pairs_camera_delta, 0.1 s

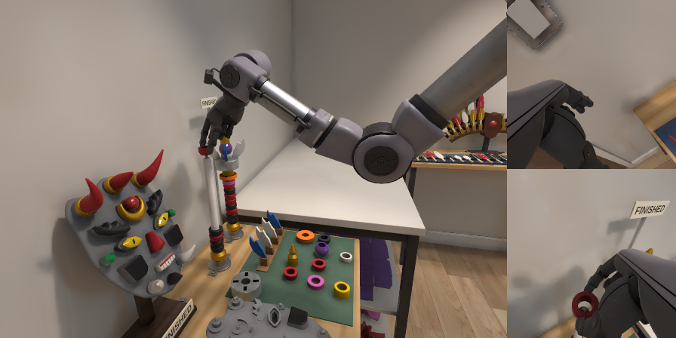R -118 -57 691, -31 95 8, -37 -20 91, 21, tips 15 20 124, 22 67 126, 5 45 63, -12 43 56, -28 40 51. L -309 243 23, 6 95 30, 94 5 -35, 96, tips 15 12 123, 26 -105 124, 5 -106 125, -16 -106 122, -40 -102 103. Base. Camera 500, -6 -95 -30

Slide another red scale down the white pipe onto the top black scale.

R: position x=+1 y=+21 z=+6 rotation rx=+0.0 ry=+0.0 rz=+0.1 grip=-15 thumb thumb_x=+3 thumb_y=+18 thumb_z=-4 index index_x=-1 index_y=-17 index_z=-6 middle middle_x=+0 middle_y=+0 middle_z=+0 ring ring_x=+0 ring_y=+0 ring_z=+0 little little_x=+0 little_y=-1 little_z=+1 | L: position x=+0 y=+0 z=+0 | base forward=+0 left=+0 turn_left=+0.0
